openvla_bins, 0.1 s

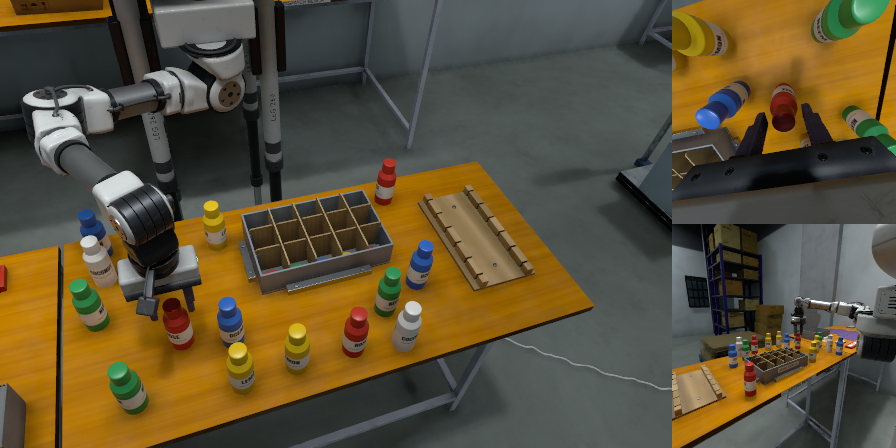R -272 139 821, -6 68 73, -94 21 -27, 48. Base. Camera 824, 6 -68 -73

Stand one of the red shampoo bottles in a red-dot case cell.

128 128 128 128 128 128 51 128 128 128
